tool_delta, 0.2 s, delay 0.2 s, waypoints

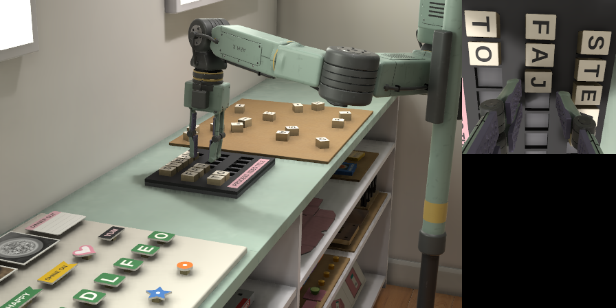R -56 488 1571, -6 100 -4, -94 -4 35, 35. Base. Camera 547, 0 30 95, 100 0 0

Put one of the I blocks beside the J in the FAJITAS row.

R408510481501499466500 B500500500
